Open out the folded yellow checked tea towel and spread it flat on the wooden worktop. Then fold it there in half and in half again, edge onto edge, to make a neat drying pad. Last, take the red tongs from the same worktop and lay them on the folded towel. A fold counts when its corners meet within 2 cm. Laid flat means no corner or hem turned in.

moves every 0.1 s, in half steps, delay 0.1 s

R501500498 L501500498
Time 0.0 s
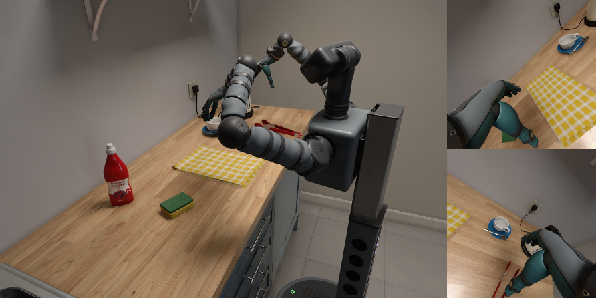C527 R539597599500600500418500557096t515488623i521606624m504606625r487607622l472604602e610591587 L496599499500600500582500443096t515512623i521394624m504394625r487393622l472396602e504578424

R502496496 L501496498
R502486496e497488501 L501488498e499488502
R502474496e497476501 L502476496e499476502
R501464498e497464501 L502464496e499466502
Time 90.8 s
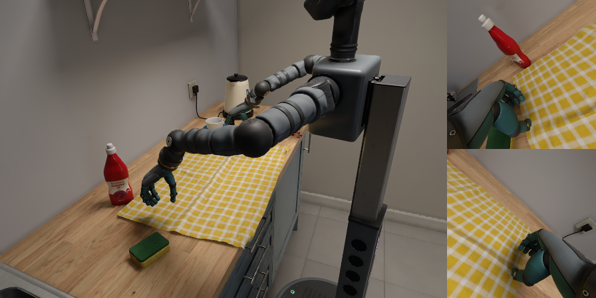C527 R509639566498600501406498533040t515519624i521574625m504574625r488575621l473577609e593574587 L452639443514599495595485471040t515481624i521426625m504425625r488426622l472424609e516568395

L564488487498510492500
L541492492
L520496497500502496500
L508498498
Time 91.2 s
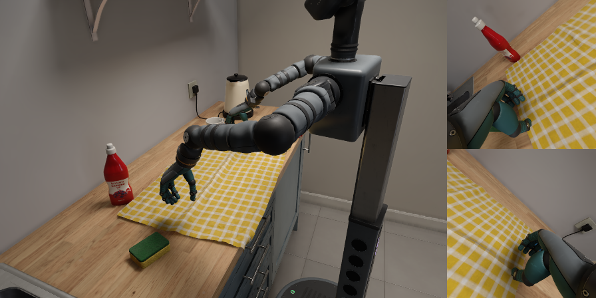C527 R509639566498600501406498533040t515519624i521574625m504574625r488575621l473577609e593574587 L466636440518598492592480465040t515481624i521426625m504425625r488426622l472424609e524564389

hold
hold
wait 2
L504498502
hold
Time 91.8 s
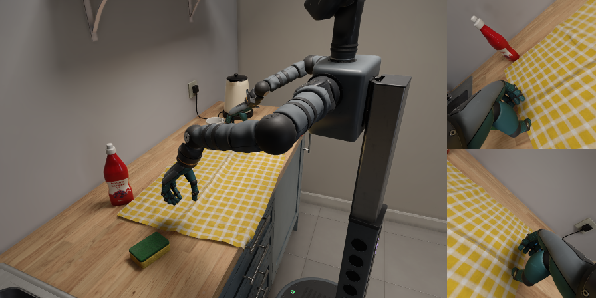C527 R509639566498600501406498533040t515519624i521574625m504574625r488575621l473577609e593574587 L466636440520598492591479465040t515481624i521426625m504425625r488426622l472424609e525564389

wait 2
L514502496501500503500
L526508487502500505500
L543516471502500508500e541488479
L560520460503502511500e560482473
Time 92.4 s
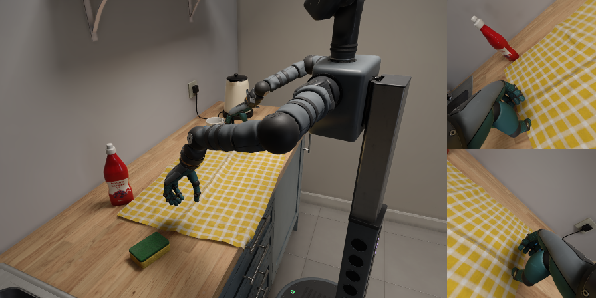C527 R509639566498600501406498533040t515519624i521574625m504574625r488575621l473577609e593574587 L469637439518598493592481465040t515481624i521426625m504425625r488426622l472424609e527563387

L573524453506502515500e573476474
L582530449508502515500e580472478
L586532446506502515500e590484481
L583530447506500515500e596500486
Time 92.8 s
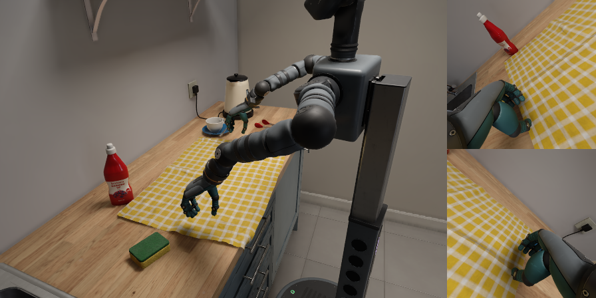C527 R509639566498600501406498533040t515519624i521574625m504574625r488575621l473577609e593574587 L483643429508600497593492463040t515481624i521426625m504425625r488426622l472424609e543558382

L572530455507500513500e591512492
L558532463506502510500e576524498
L540534476502502505500e547530501
L526536487e523528499
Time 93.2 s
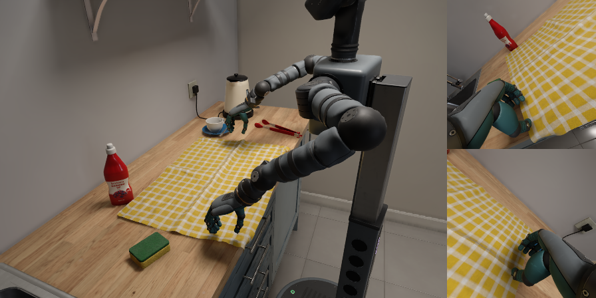C527 R509639566498600501406498533040t515519624i521574625m504574625r488575621l473577609e593574587 L498650419498600501593503463040t515481624i521426625m504425625r488426622l472424609e564560380

L515532492e504526500
L509526496
L504514500
hold
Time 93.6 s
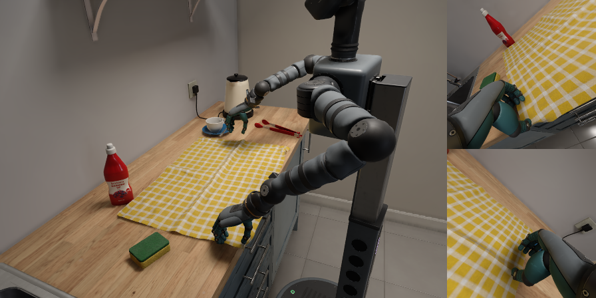C527 R509639566498600501406498533040t515519624i521574625m504574625r488575621l473577609e593574587 L502657417497600501593503462040t515481624i521426625m504425625r488426622l472424609e567566380

L495500502
L485500508
L476500510
L476502510m500499501
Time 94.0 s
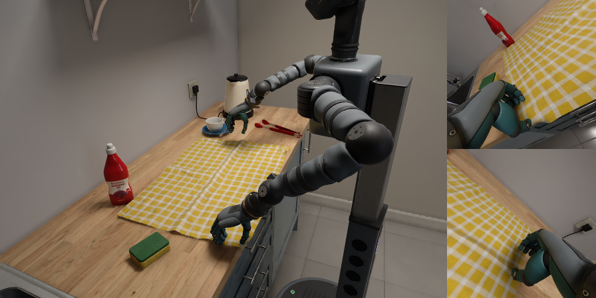C527 R509639566498600501406497533040t515519624i521574625m504574625r488575621l473577609e593574587 L499657418497600501593503462043t514484624i521426625m504426625r488426622l472424609e564567380

L483502507t501496500r500501500l500501500
L495504502t502488500i500503500m500502500r500505500l500505500
L507504495t502482498i500506499m500504499
L519504490t503478496i499509498m500505498
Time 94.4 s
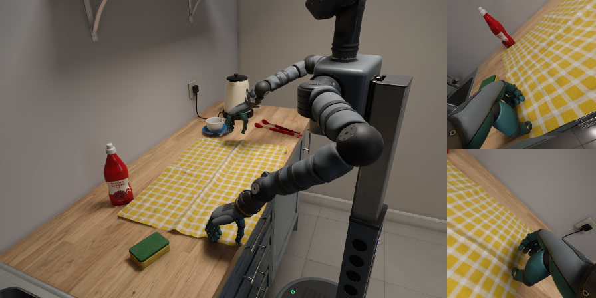C527 R509639566498600501406498533040t515519624i521574625m504574625r488575621l473577609e593574587 L497657420498600501593502462044t514485624i521426625m504426626r488427622l472425609e562567379

L521504491t502486497i500507499m500505499r500503500l500503500
L517500493t501496500i500503500r500504500l500504500
L512486495t500504502i500500501r500504500l500504500
L505472498m500501501r500504500l500504500
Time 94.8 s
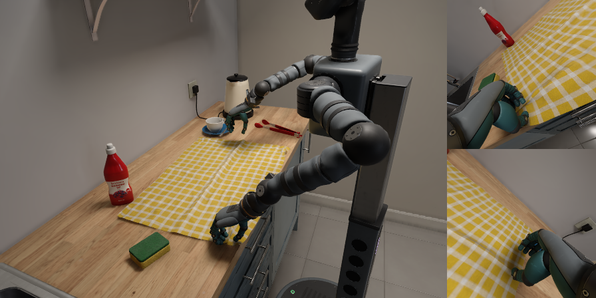C527 R509639566498600501406498533040t515519624i521574625m504574625r488575621l473577609e593574587 L500657418497600501593503462018t516466621i521434624m504432624r488432622l472430609e565567380

L491452509499500497500t499510502i500494501m500497501r500494500l500494500
L472438521498500495500t499512501i500492501m500493501r500491500l500490500
L445446538495498488500r500491500
L424462552492498485500
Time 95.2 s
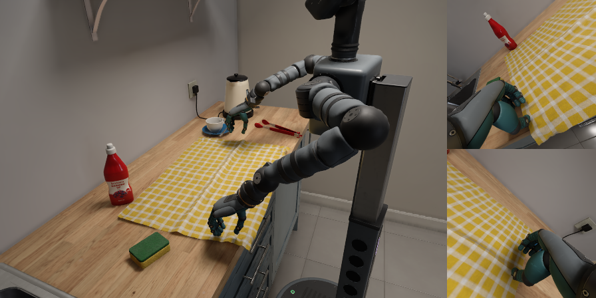C527 R509639566498600501406497533040t515519624i521574625m504574625r488575621l473577609e593574587 L497648420499600500593501462031t515476624i521429625m504429625r488429622l472427609e561557380

L413468560492500485500m500499500
L413468560492498485500e400522521
L422468556494498485500e414540524
L432470550496500486500
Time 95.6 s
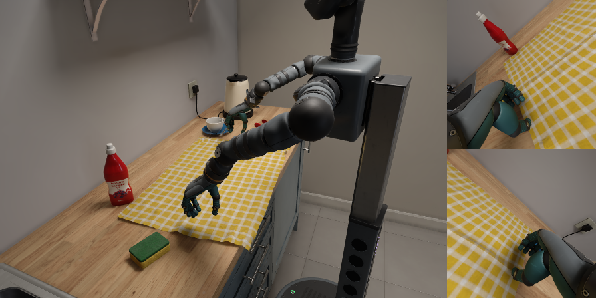C527 R509639566498600501406498533040t515519624i521574625m504574625r488575621l473577609e593574587 L479640431512599494592486464040t515481624i521426626m504425625r488425622l472423609e537556384

L453478536497500489500
L472486521
L488492509
L499496502500500500500
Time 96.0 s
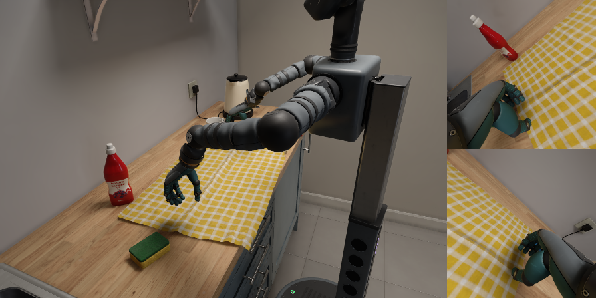C527 R509639566498600501406498533040t515519624i521574625m504574625r488575621l473577609e593574587 L468636439521598492591478464040t515481624i521426626m504425625r488425622l472423609e525562388

hold
hold
hold
hold
R504506500 L500508500500498504500
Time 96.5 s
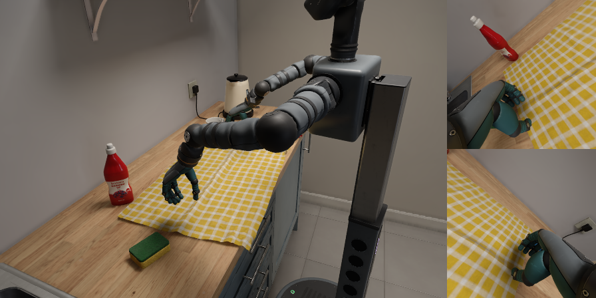C527 R509639566498600501406498533040t515519624i521574625m504574625r488575621l473577609e593574587 L467635440521597492591478464040t515481624i521426626m504425625r488425622l472423609e525563389

R505514503500502500500 L498518499501498510500
R507528504 L494536499507498517500
R507538504500502500500 L488548498510498524500
R507542504500504500500e494520494 L486552497509498525500
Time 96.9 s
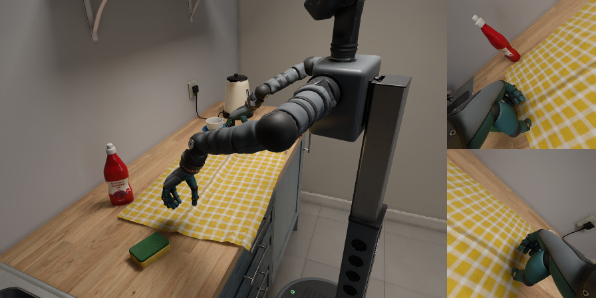C527 R510643567498600501406498534040t515519624i521574625m504574625r488575621l473577609e593576587 L465642440512599495593487465040t515481624i521426626m504425625r488425622l472423609e525563389

R505540503e496518495 L489550499509500525500
R505540503e494520494 L497546501
R504540502e494518494 L499542502503500506500
R504534502 L500534500
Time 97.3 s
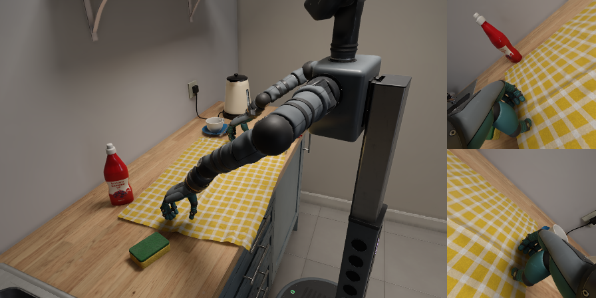C527 R510653567498600501406498535040t515519624i521574625m504574625r488575621l473577609e592580586 L463653439498600501594502465040t515481624i521426626m504425625r488425622l472423609e523565390

R504526500 L502526501499500502500
R503514499 L503514499
R503504499
Rt501501500
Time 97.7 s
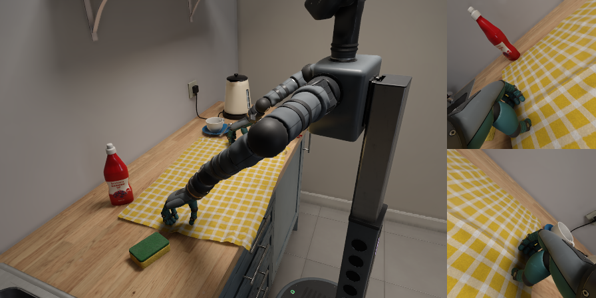C527 R510657567498600501406498535040t514519624i521574625m504574625r488575621l473577609e591583585 L462657440497600501594503465040t514481624i521426626m504425625r488425622l472423609e521567391

Lt501500501
Rt501502500i500498500m500498500r500498500l500497500 Lt501498501i500503500m500503500r500503500l500503500
Rt501504500i500496500m500496500r500495500l500494500 Lt501496501i500506500m500505500r500505500l500506500
Rm500496500 Lt501495500m500505500r500505500
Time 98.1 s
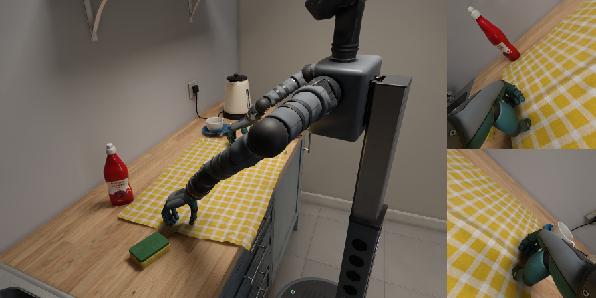C527 R511657567498600501406498535039t514519624i521573625m504573625r488574621l473575609e591583585 L462657440497600501594503465038t514480624i521427626m504427625r488427622l472424609e521567391

Rt500504500i500496500m500496500r500496500l500495500 L501504498t501495500i500506500m500505500r500505500l501506500
Rt500504500i500496500m500496500r500496500l500495500 L500502500t501495500i500506500m500505500r500505500l501505500
Rm500496500r500496500l500495500 Lt501495500i500506500m500505500r500505500l500505500
Rt501504500i500496500m500496500r500496500l500495500 Lt501495500i500506500m500505500r500505500l500505500
